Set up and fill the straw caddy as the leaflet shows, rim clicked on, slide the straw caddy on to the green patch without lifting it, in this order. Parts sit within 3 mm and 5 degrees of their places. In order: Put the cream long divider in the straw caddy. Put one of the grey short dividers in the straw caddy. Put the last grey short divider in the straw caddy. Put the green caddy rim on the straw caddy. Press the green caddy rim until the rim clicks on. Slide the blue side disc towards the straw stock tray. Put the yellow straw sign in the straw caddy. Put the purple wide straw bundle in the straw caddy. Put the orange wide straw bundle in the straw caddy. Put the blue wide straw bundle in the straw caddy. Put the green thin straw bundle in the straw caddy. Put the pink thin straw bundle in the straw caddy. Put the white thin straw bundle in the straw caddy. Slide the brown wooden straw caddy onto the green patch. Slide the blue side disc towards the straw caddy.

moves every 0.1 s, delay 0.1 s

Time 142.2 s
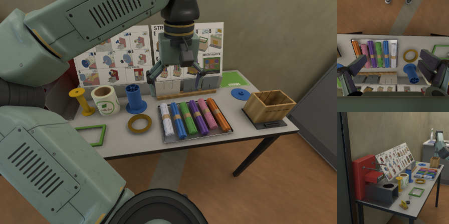C545 R508564331500600500401500483120e434537291

hold
B500498500
B502494500
B503487500
B505480500
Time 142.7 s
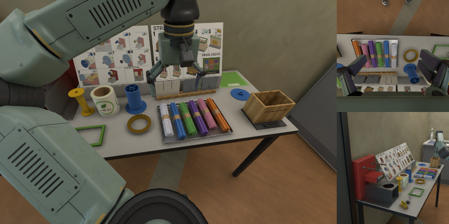C545 R508564331500600500401500483120e434537290

B506475499
B508470499
B509465500
B509461500
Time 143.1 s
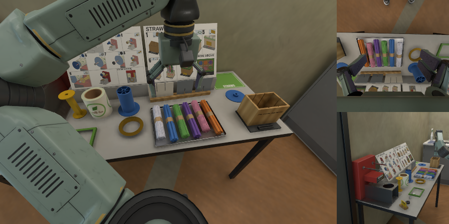C545 R508564331500600500401500483120e433537290

B509459499
B510457499
B511457500
B511458500
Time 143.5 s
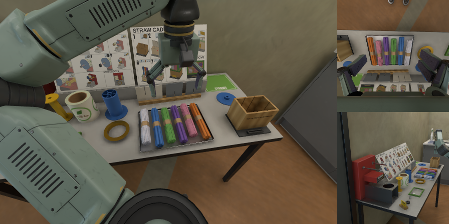C545 R508564331500600500401500483120e432537290

B510460499
B509461499
B508466499
B507470500
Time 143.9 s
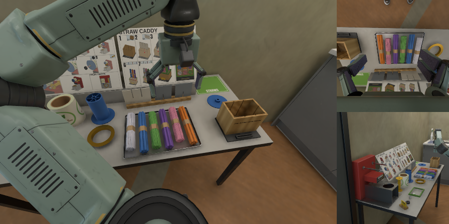C545 R508564331500600500401500483120e432537290

B506475500
B505481500
B503488500
B502494500
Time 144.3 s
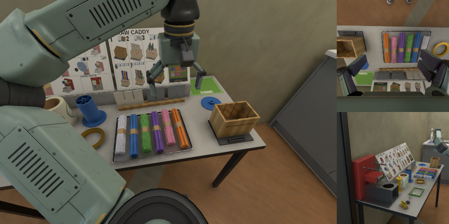C545 R508564331500600500401500483120e433537290

hold
hold
hold
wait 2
R495503506500496500460
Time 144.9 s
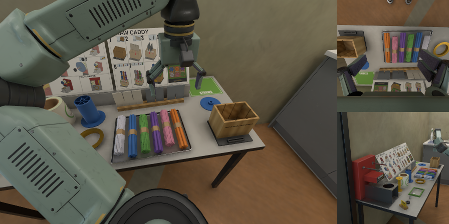C545 R508564331500600500401500483120e434537291

R489506513500491500460
R483510521500486500460
R480512526500482500460
R478513528500481500460
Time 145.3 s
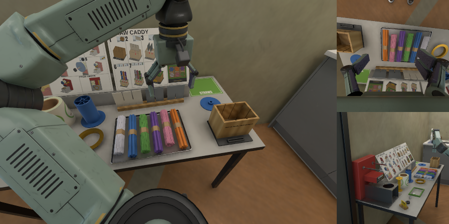C545 R504566336500600500404500472107e433538290

R478513529500481500460
R478512528501481500460
R477513528501480501460e500499498
R478513528500481501460e501498499
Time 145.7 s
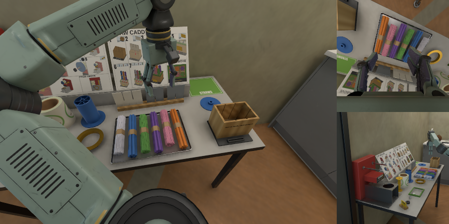C545 R495572347501600499415500447071e432539289

R478513529500480500462
R478512528501481500500
R478513528501481500500
R479512528501481501500
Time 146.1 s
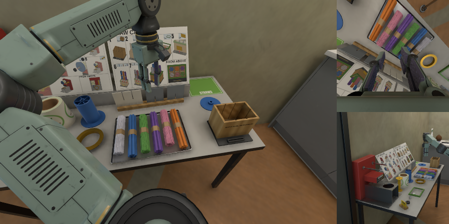C545 R485577359500600499434500425035e432539290

R478513528501481501500
R477513528501481501500
R478513528500481500500
R479512529500481500500
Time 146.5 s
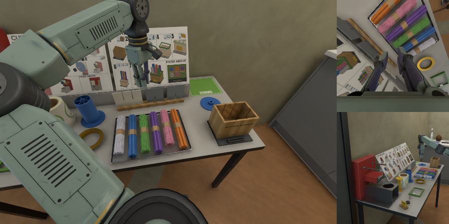C545 R476582371500600499457499410024e434541294

R478513529501481500500
R479514527501481501500
R480515526501481501500
R482516524501482500500
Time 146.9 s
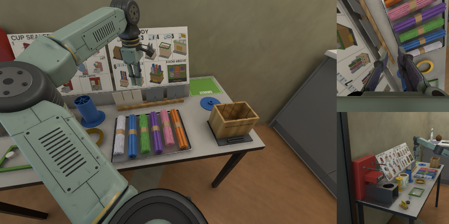C545 R467588382500600499483499402024e436544300

R483517522501483500500
R485520519500485500500
R487523517500486501500
R491523512501488501500
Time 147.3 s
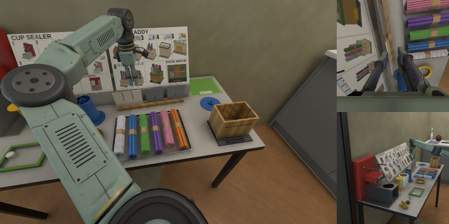C545 R460595391501600499507499400024e439548306

R495521507501491500500
R499512502501496500500
R500505501
hold
